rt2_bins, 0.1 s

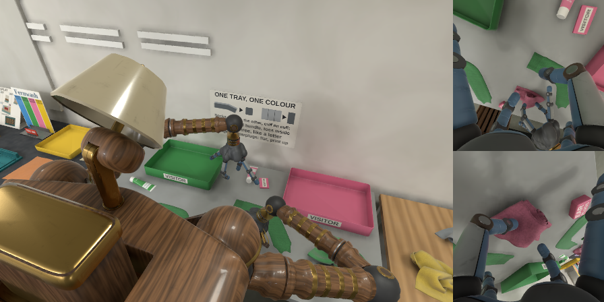R 499 -160 861, 3 50 -87, 6 87 50, 64, tips 0 -41 179, 144 0 160, 0 42 179, -144 0 160. L 708 -45 1029, 0 0 -100, 94 -34 0, 62, tips 0 41 179, 146 0 158, 0 -41 179, -145 0 158. Base. Camera -244 -368 1908, 75 28 -60, 35 -94 -1

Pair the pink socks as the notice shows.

0 128 129 126 128 128 128 172 128 128 128 128 128 128 128 128 128 128 128 128 128 128 128 128 128 128 174 128 128 128 128 128 128 128 128 128 128 128 128 128 128 128
